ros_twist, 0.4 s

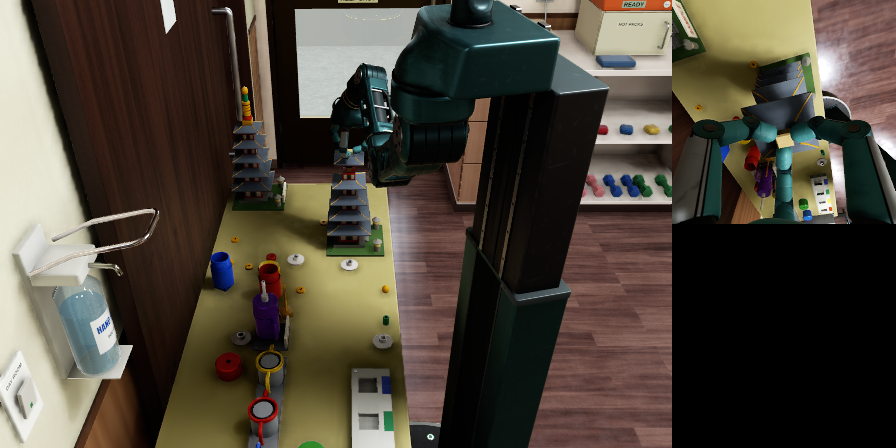R 72 -569 1007, 0 1 -100, -51 86 0, 17, tips 0 -18 135, 14 8 136, -14 8 136. Base. Camera 431 860 1808, -18 -80 -57, -97 23 -1

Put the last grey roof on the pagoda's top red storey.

twist: {linear: {x: 0.001, y: 0.002, z: -0.013}, angular: {x: 0.02, y: 0.05, z: 0.04}}
gripper: {position: 0.003}
thumb: {thumb_x: 0.000, thumb_y: 0.003, thumb_z: -0.002}
index: {index_x: -0.003, index_y: 0.000, index_z: 0.000}
middle: {middle_x: 0.000, middle_y: 0.002, middle_z: 0.000}
cmd_vel: {linear: {x: 0.000, y: 0.000}, angular: {z: 0.000}}
